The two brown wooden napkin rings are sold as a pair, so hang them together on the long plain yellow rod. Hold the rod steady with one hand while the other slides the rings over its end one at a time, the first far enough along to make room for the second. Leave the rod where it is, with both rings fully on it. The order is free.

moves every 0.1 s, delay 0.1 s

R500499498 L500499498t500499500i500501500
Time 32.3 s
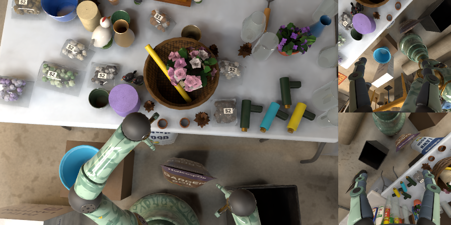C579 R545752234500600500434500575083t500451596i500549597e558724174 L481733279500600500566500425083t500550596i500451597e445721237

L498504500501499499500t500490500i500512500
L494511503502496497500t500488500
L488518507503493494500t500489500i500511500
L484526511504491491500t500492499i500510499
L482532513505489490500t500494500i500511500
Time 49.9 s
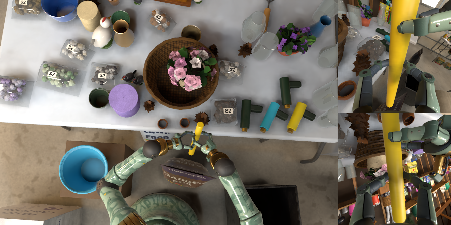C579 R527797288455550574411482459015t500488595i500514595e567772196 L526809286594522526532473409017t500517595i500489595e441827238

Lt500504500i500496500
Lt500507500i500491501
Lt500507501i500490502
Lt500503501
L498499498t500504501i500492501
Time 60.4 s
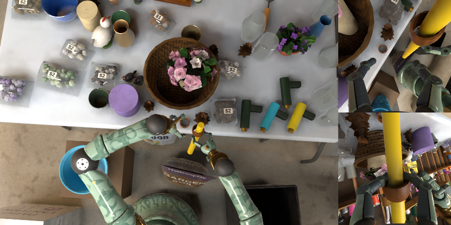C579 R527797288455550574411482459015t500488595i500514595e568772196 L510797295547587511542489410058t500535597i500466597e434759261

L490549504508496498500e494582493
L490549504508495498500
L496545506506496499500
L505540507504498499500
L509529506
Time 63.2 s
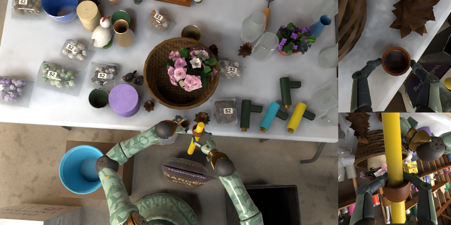C579 R527797288455550574411482459015t500488595i500514595e568772196 L517843305549583528549500413040t500528597i500476597e443808258

Lt500459475i500546456
Lt500459473i500546454
hold
L500497499
L500488498
L499477497
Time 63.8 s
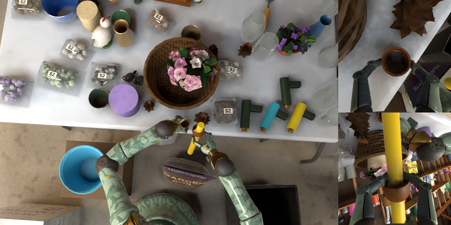C579 R527797288455550574411482459015t500488595i500514595e568772196 L517842305549583527549500413037t500526596i500478596e443808258

L497467494499500500500
L495458491498501500500e495484506
L494452490497502500500e496483506
L494449491496502501500
L496448496495502501500
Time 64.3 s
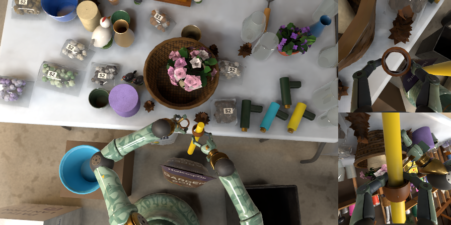C579 R527797288455550574411482459015t500488595i500514595e568772196 L515821302549584524548497412037t500526596i500478596e440799261

L499447500495503501500
L501447503495503502500
L502448504496503502500
L505448502496503501500
L508448500495503501500e534478514
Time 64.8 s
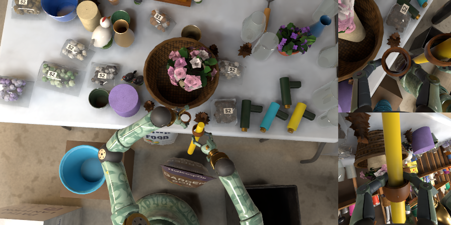C579 R527797288455550574411482459015t500488595i500514595e568772196 L515790303547587512542489410037t500526596i500478596e452789270

L512449496495503501500e531468512
L517452491496502501500e528466508
L523460485496502500500e527469505
L525472482496502500500e521474502
L518490484e508487500
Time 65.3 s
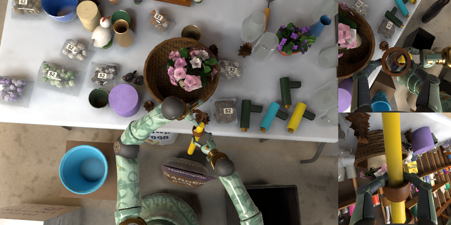C579 R527797288455550574411482459015t500488595i500514595e568772196 L526768298546589501538482409037t500526596i500478596e467773273

L509504488499500500500e499497500
L502506493e497501500
L500502497e499500500
hold
hold
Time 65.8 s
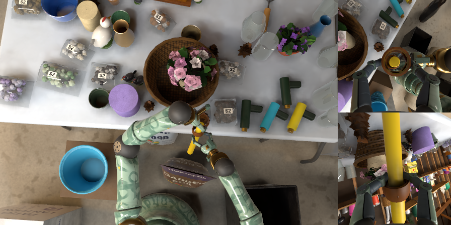C579 R527797288455550574411482459015t500488595i500514595e567772196 L528769295546589500538481410037t500526596i500478596e465772273

hold
hold
L499504497
L498509496
L498511496
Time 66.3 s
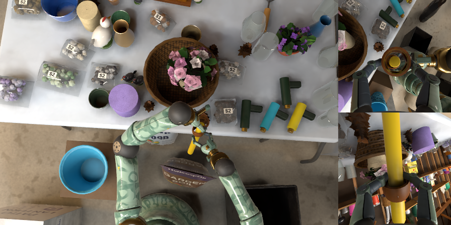C579 R527797288455550574411482459015t500488595i500514595e568772196 L528771295546589500538481410037t500526596i500478596e465772273

L499511496
L499511496
L499511495500501500500
L499512495
L499514495
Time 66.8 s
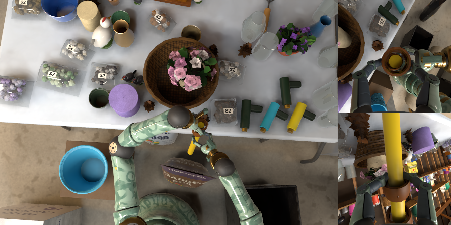C579 R527797288455550574411482459015t500488595i500514595e568772196 L527778293546589500537481409037t500526596i500478596e461776273

L499514494
L499513494
Rt500533474 L499508496
L499502498
hold
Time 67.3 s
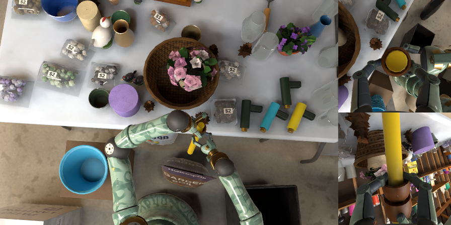C579 R527797288455550574411482459015t500488595i500514595e568772196 L527785292546589500537481409037t500526596i500478596e457778272

hold
hold
hold
Le507509501
Le511516501
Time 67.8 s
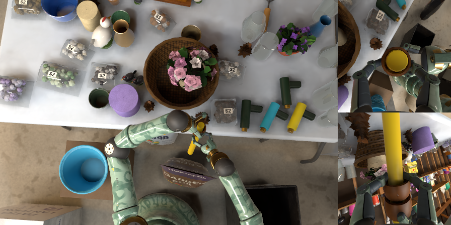C579 R527797288455550574411482459015t500488595i500514595e568772196 L527784292546589500538481409037t500526596i500478596e457780272

Le514517501
Le515518500
L500499498e517517500
Re498499501 Le514515499
hold
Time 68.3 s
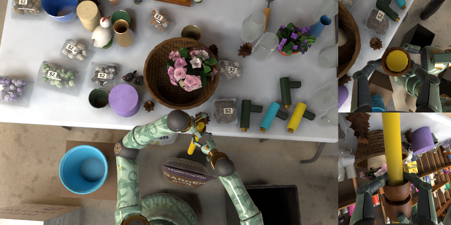C579 R527797288455550574411481459015t500488595i500514595e568772196 L527785292546589500538481409037t500526596i500478596e463787272

hold
hold
Lt500475492i500535482
Lt500499500i500507499
Lt500502500i500498500
Lt500504500i500496500
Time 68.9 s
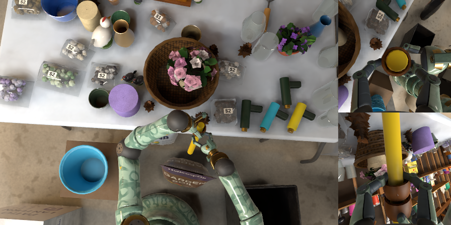C579 R527797288455550574411482459015t500488595i500514595e567771196 L527785292546589500538481409041t500529596i500477596e465789272

Lt500505500i500492500
Lt500505500i500491500
Lt500501500i500494500
Li500498500
L497494498t500502500i500497500
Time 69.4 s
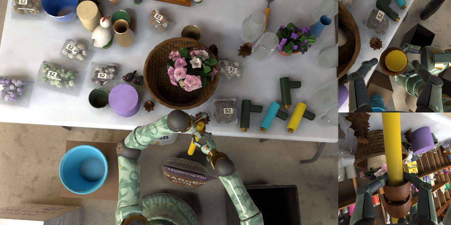C579 R527797288455550574411482459015t500488595i500514595e567771196 L527785292546589500538481409053t500533596i500468596e465789272

L492485498500500499500e495491501
L486482497501499496500t500494500i500506500e483487500
L480484494503498492500t500494500i500506500e468490496
L478494492504498488500e456496490
L482509491505498485500t500498500i500505500e446498482
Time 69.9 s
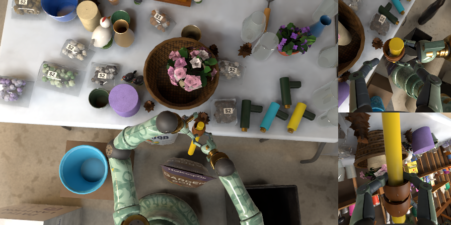C579 R527797288455550574411482459015t500488595i500514595e567771196 L519778290556583504537479410045t500529596i500472596e451784270

L486516490505499485500e437477473
L490513490505499488500t500504500i500501500
L495510490505500490500t500489499i500519496
L494512492504499490500t500497500i500503500
L489515493505497486500t500479495i500526491
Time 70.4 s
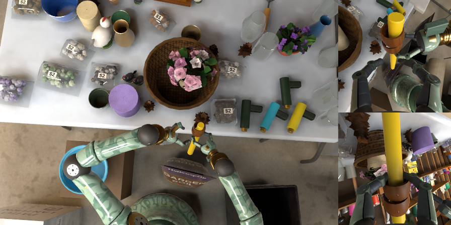C579 R527797288455550574411482459015t500488595i500514595e568772196 L515785286572569511534480408032t500525596i500482596e427764257

L486518491506497484500t500501500i500492501
L486519490506498483500i500491502
L487519491505498484500t500509502
L487519491505497485500
L489519491506497485500
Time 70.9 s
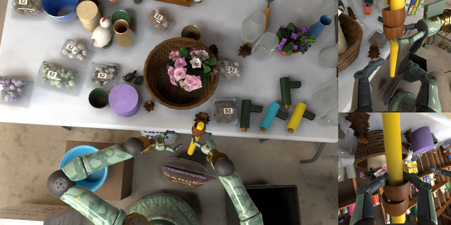C579 R527797288455550574411482459015t500488595i500514595e567772196 L507796282589540522532479408035t500523596i500477597e415763242

L495519493506498486500
L502519494505499488500
L510514497502500493500
L515508501501500497500
L510503501
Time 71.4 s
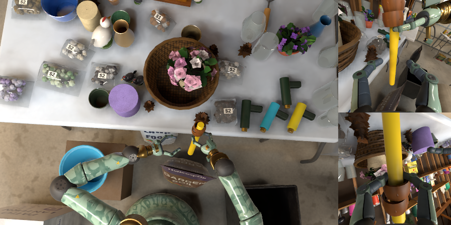C579 R527797288455550574411482459015t500488595i500514595e567772196 L508804280594522526531479407036t500524596i500477597e412781240

hold
L500499498
hold
L501499499
L506500500
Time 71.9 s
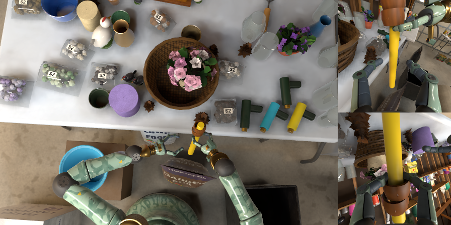C579 R527797288455550574411482459015t500488595i500514595e567772196 L510804281594522526531479407036t500524596i500477597e414781242

L513502502499500501500
L518503504
L521504505
L519504504
L516502503t500497500i500504500
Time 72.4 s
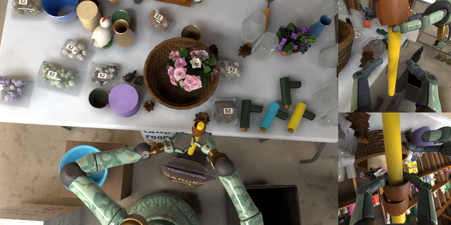C579 R527797288455550574411481459015t500488595i500514595e567772196 L519807283594523526531478407036t500524596i500477597e420779251

L515501502t500495500i500505500
L513501502i500505500
L508501500t500495500i500506500
L503499499t500495500i500506500
Lt500495500i500506500
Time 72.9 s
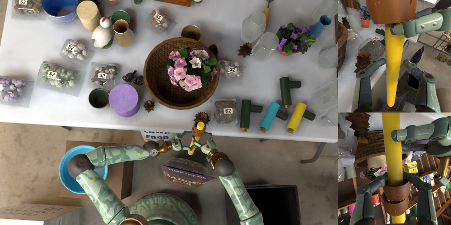C579 R527797288455550574411482459015t500488595i500514595e567772196 L525808285594523526531478407024t500518596i500482597e427779257

Lt500495500i500506500
Lt500495499i500509497
Lt500479489i500531480
Lt500468475i500541458
Lt500465468i500540449
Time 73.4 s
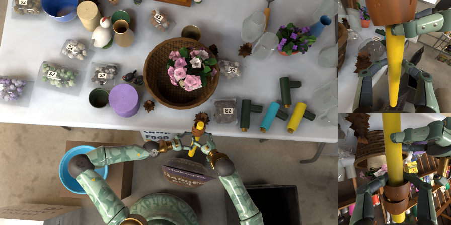C579 R527797288455550574411481459015t500488595i500514595e567772196 L525808285594523526531479407016t500514596i500487596e427779257

Lt500466469i500540451
Rt500533475i500461450 Li500541451
Li500541452
Lt500467470
hold
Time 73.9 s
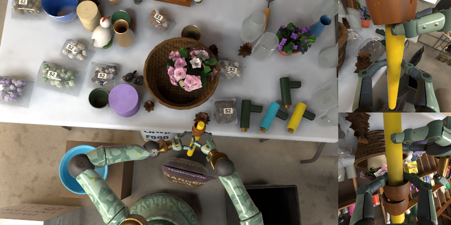C579 R527797288455550574411481459015t500488595i500514594e567771196 L525808285594523526531479407015t500513595i500486595e427779257

hold
L500498497
hold
hold
R500499498500500500500t500530480i500461459
Rt500514494i500474485
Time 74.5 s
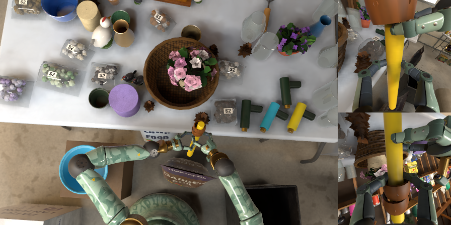C579 R527797288455550574411481459015t500488595i500514594e567771196 L525808285594523526531479407015t500513595i500486595e427778257

Rt500499500i500500501
Rt500498500i500503501
Rt500496500i500504500 Lt500468472
Rt500484501i500514500 Lt500470474i500543450
Rt500480501i500518500 Lt500471477i500543449
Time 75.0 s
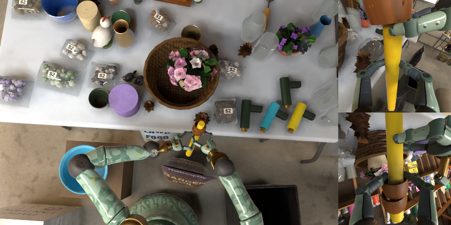C579 R527797288456550574411481459027t500481596i500520596e567772196 L525808285594523526531479407015t500510593i500483596e427779257

Rt500486501i500514501
Ri500507500
hold
R500498497i500499500
R503494492
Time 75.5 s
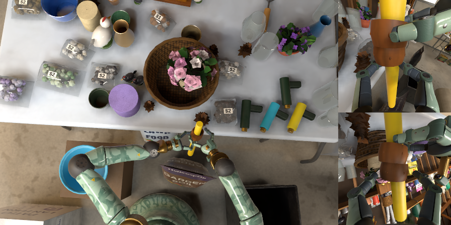C579 R527797288455550574411481459055t500467597i500533596e567772196 L525808285594523526531479407015t500510593i500483596e427779257

R508490485 L500497499
R513485477 L497494503497500499500
R517480470 L492490509493500499500
R518478467e522485473 L488485516490500499500
R517479469e519486473 L484482521487499500500e498500497
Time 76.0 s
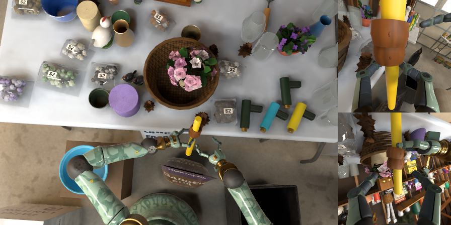C579 R534789278456550574411481459054t500468597i500532596e576766188 L523806288594524524531471409015t500510593i500483596e426779256

R513483475e514492478 L481481523485498500500
R509488481 L479482524484496501500t500472478i500543448
R505493489 L479482524484495502500
L480483524485493503500
L480484523486491503500
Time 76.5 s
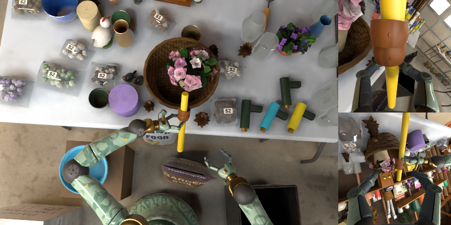C579 R540783268455550574411481459054t500468597i500532597e583761177 L512796302592532522537447424015t500510593i500484596e423778253

L480485523487490503500
L480485522489488503500
L482485521491487503500
L483485520492486502500
L484485520494485501500
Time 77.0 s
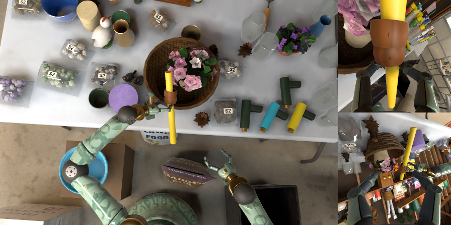C579 R540783268455550574411481459054t500468597i500532597e583761177 L501789316584543533555435447015t500510593i500483596e423776254

L485486520496484501500
L486487518497483500500t500472479i500543447
L487487517499483499500
L488488517500483499500
L488490516501483499500
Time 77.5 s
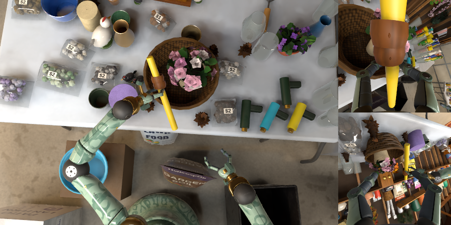C579 R540783268455550574411481459054t500468597i500532597e583761177 L492782328568546557569432473015t500510593i500484595e424774255

L488491515502484499500
L489493514504484499500
L489495513504484499500
L489497513504484499500
L488501513505483499500
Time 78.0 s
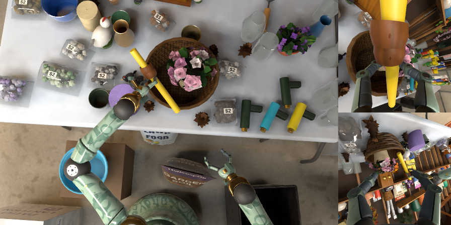C579 R540783268455550574411481459054t500468597i500532597e583761177 L486779337550542576573432489015t500510593i500484595e425774256

Re498502502 L486506511505484499500e502495502
L485509509505486500500
L487510506504489501500
L491508504503492501500
L495504502501495500500
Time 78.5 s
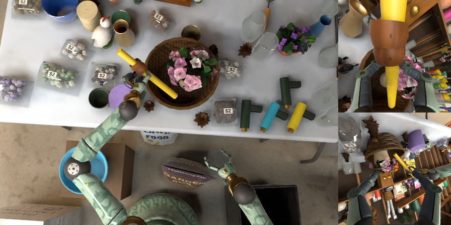C579 R540783268455550574411481459054t500468597i500532597e583761177 L479783343529535589574433503015t500510593i500484595e425773256

L498501499500498500500
L499499498
hold
hold
L500505503498499502500
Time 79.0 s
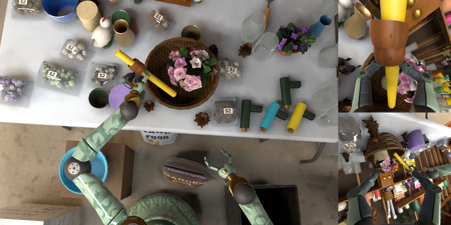C579 R540783268455550574411481459054t500468597i500532597e583761177 L478784343526534590574433504015t500510593i500484595e425773256

L501513507496497503500
L506522509494496504500
L510529509493496505500t500472480i500542447
L515531508492499503500e522511515
L518530508490502500500e523513513
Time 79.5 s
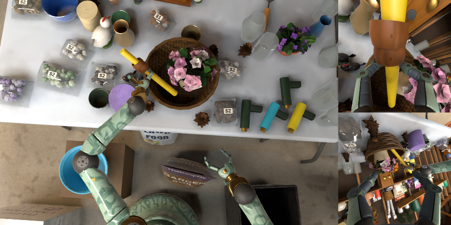C579 R540783268455550574411481459054t500468597i500532597e583761177 L481796348518545587578439515015t500510593i500484595e431775261

L520529508490505498500
L519529508490506497500t500470478i500541448
L518526508490506497500
L516523508490506497500t500469476i500541450
L512519507492505497500
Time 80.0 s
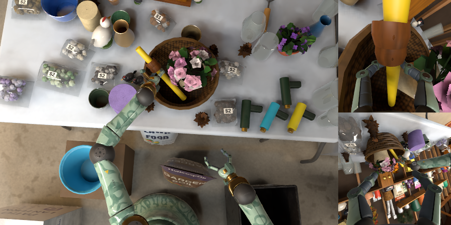C579 R540783268455550574411481459054t500468597i500532597e583762177 L492813354528560575577439520015t500512594i500486594e443781268

L509515505494504497500
L507510503495503498500
L505508502496503498500
L505507502497503498500
L504506502497502499500
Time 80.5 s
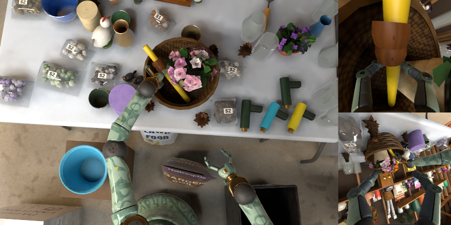C579 R540783268455550574411481459054t500468597i500532597e583762177 L497822357537567565575438521015t500512594i500486594e455785271

L502503500
L501499498
Li500541452
hold
Lt500474484i500539465
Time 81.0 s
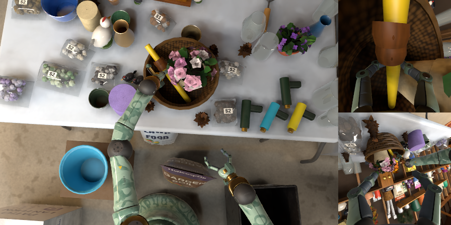C579 R540783268455550574411481459054t500468597i500532597e583762177 L497823358538568563575438522015t500512594i500486594e458786271

Lt500490496i500523489
Lt500501500i500499500
Lt500502499i500497500
Lt500503499i500495500
Lt500508500i500493501
